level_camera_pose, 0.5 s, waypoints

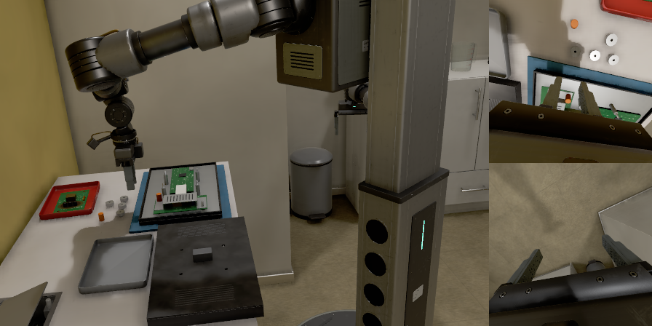R 385 620 1815, 0 100 0, -99 0 12, 110. L -353 543 1255, 0 100 0, -10 0 100, 32. Base. Camera 645, -2 37 93, 100 6 0
R596655704500600500401500512110 L412636564500600500490500600032 B500500500

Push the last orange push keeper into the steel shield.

L389643558500600500490500600032
